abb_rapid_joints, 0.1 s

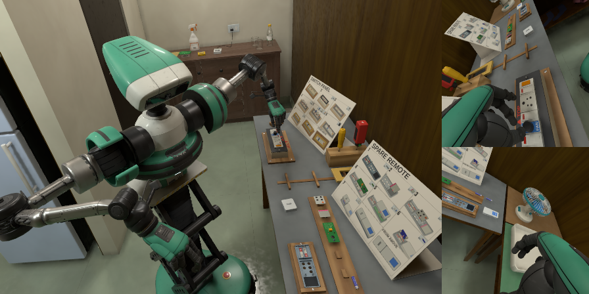R joints 117 87 -102 130 -95 63 -158, 412 -252 316, 1 0 -100, 91 41 1, 66, tips 16 6 125, 23 87 126, 6 87 126, -10 40 66, -21 39 60. L joints 1 108 -111 65 52 79 28, -6 691 116, -1 1 -100, -92 40 1, 31, tips 15 -34 125, 24 -103 125, 6 -57 125, -10 -40 66, -21 -39 60. Torso joints 325. Base. Camera 882 -474 993, -63 54 -56, 70 71 -10
T_ROB_R: MoveAbsJ [117.0,87.1,-102.2,130.3,-94.5,63.2,-158.5], vmax, fine, tool0;
T_ROB_R: g_MoveTo 66.1;
T_ROB_R: Set_thumb [15.7,5.8,124.6];
T_ROB_R: Set_index [23.4,87.0,125.7];
T_ROB_R: Set_middle [6.4,86.8,125.7];
T_ROB_R: Set_ring [-9.7,40.4,65.8];
T_ROB_R: Set_little [-21.2,39.0,59.5];
T_ROB_L: MoveAbsJ [1.2,108.0,-111.4,65.3,52.4,79.1,28.2], vmax, fine, tool0;
T_ROB_L: g_MoveTo 30.9;
T_ROB_L: Set_thumb [15.0,-34.0,124.6];
T_ROB_L: Set_index [23.6,-103.3,125.2];
T_ROB_L: Set_middle [6.1,-56.6,125.4];
T_ROB_L: Set_ring [-9.8,-40.3,66.2];
T_ROB_L: Set_little [-21.5,-39.2,59.7];
Set_torso [324.8];
Set_base [0.0,0.0,0.0];

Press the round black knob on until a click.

T_ROB_R: g_MoveTo 66.4;
T_ROB_R: Set_thumb [16.2,5.9,124.6];
T_ROB_R: Set_index [23.3,87.4,125.7];
T_ROB_R: Set_middle [6.4,87.0,125.7];
T_ROB_R: Set_ring [-9.8,40.3,65.5];
T_ROB_R: Set_little [-21.0,39.0,59.6];
T_ROB_L: g_MoveTo 27.7;
T_ROB_L: Set_thumb [14.9,-36.5,124.6];
T_ROB_L: Set_index [23.6,-103.5,125.3];
T_ROB_L: Set_middle [6.1,-55.5,124.9];
T_ROB_L: Set_ring [-9.9,-40.0,65.8];
T_ROB_L: Set_little [-20.8,-39.0,59.2];
